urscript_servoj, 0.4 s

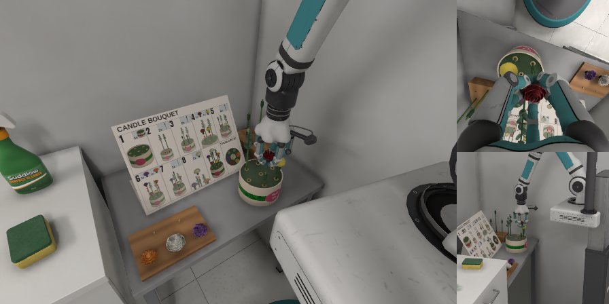R joints -6 27 129 0 24 -62, 455 40 198, 0 0 -100, 38 92 0, 10, tips 0 -12 146, 12 -3 147, 8 11 146, -8 10 147, -12 -3 146. Torso joints 798. Camera 20 334 628, 73 -27 -62, -33 -94 2
servoj([-0.0985, 0.4652, 2.2539, 0.0010, 0.4186, -1.0801])
rq_move(239)
set_thumb([0.000, -0.012, 0.146])
set_index([0.012, -0.003, 0.147])
set_middle([0.008, 0.011, 0.146])
set_ring([-0.008, 0.010, 0.147])
set_little([-0.012, -0.003, 0.146])
set_torso([0.798])

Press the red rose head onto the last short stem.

servoj([-0.1003, 0.4833, 2.2490, 0.0010, 0.4051, -1.0782])
rq_move(255)
set_thumb([0.000, -0.001, 0.140])
set_index([-0.007, 0.003, 0.134])
set_middle([-0.002, -0.002, 0.136])
set_ring([0.004, -0.006, 0.134])
set_little([0.006, 0.002, 0.135])
